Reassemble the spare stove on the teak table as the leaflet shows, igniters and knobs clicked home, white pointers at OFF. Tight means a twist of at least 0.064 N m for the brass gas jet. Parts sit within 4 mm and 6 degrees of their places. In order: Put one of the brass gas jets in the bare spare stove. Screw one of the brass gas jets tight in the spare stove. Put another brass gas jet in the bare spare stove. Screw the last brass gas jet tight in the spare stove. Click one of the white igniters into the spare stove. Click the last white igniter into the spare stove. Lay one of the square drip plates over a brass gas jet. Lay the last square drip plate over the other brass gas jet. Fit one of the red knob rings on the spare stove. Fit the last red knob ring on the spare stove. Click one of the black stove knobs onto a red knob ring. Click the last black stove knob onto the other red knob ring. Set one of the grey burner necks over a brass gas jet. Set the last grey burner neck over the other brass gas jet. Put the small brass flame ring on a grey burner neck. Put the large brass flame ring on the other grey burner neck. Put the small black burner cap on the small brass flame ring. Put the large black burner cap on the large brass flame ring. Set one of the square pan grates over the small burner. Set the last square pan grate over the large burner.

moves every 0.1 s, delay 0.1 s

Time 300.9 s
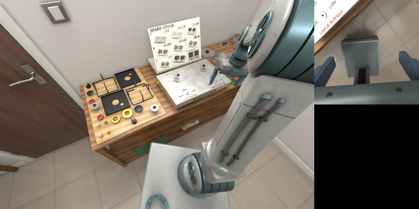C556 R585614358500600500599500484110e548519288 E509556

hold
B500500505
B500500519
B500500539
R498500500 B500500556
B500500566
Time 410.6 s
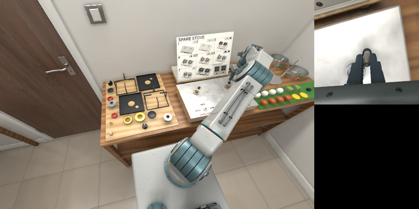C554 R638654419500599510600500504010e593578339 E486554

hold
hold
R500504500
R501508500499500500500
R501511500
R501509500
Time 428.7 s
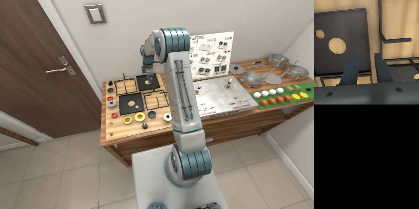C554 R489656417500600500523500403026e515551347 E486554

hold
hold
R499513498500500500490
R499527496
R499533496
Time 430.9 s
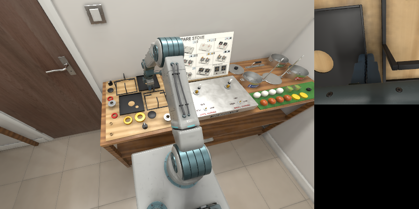C554 R488677416500600500523500403002e513561354 E486554

R500453501
R501453498
R503456490
R507460478
R513468465
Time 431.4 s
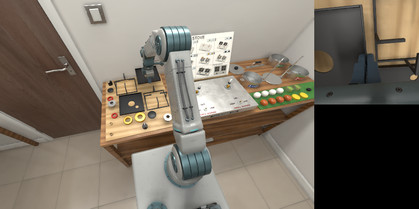C554 R489654413500600500523500403002e515550346 E486554

R519476456
R525481453
R530482456
R536482461e521474463
R541482466
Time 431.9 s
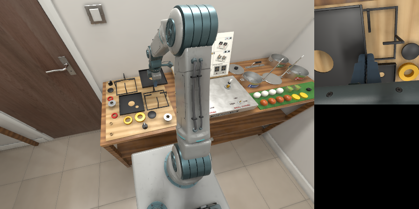C554 R501643391500600500523500403002e522532327 E486554

R546482472
R550483478
R553486485
R555489490
R556496495
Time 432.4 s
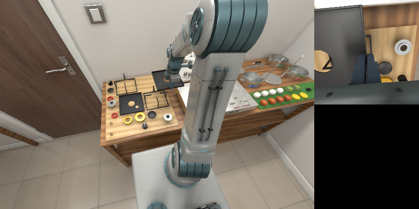C554 R526635379499600500523500403002e531523310 E486554

R556501499501501500500
R556505503
R557505505
R557505506
R556504506
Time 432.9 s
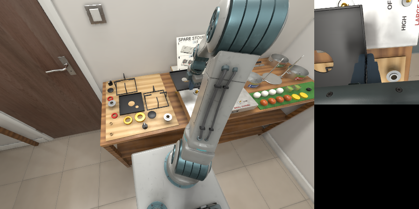C554 R556636379499600500522501403002e540523310 E486554

R556504506
R556504506e525510512
R556505506e527512512
R556505506501501499500e527513512
R556504506
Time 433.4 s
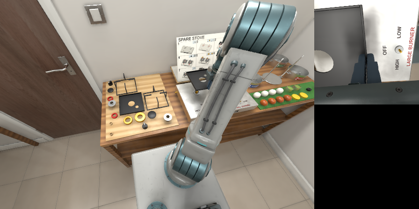C554 R585638382499600500522501402002e552529317 E486554

R556504507
R556504506
R556505506
R556504506
R555505506
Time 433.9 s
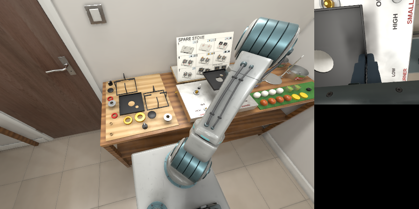C554 R615641385500600501522501402002e567538324 E486554

R551510506
R543517505
R526526503
R511531501
R502528500
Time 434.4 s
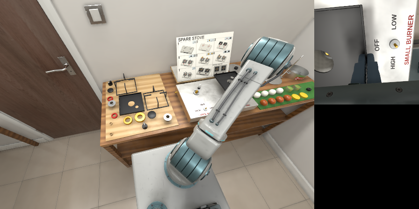C554 R635650388500600501522501402002e581552330 E486554

R499522500
R499513500
hold
hold
hold
hold
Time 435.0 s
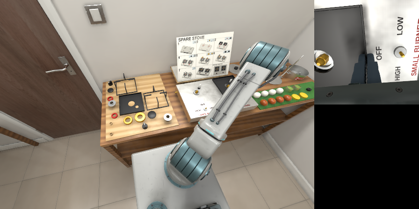C554 R636658388500600501522501402002e583556332 E486554

R500503499
R500506499
R500508499
R500507500
R500505500
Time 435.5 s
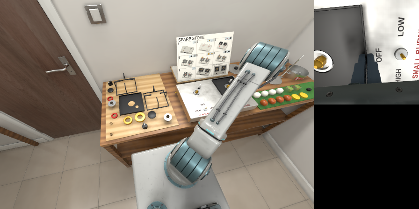C554 R636661387500600501521501402002e583557333 E486554

hold
hold
hold
R500500500500500500514
hold
hold
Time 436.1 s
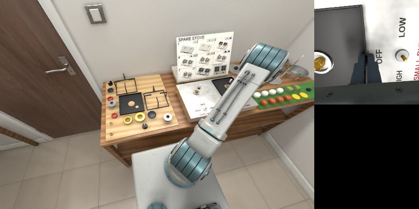C554 R636662388500600501522501402016e584558333 E486554

hold
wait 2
R496483499
R490468498e490480489
R473470496e482473487
R456485493
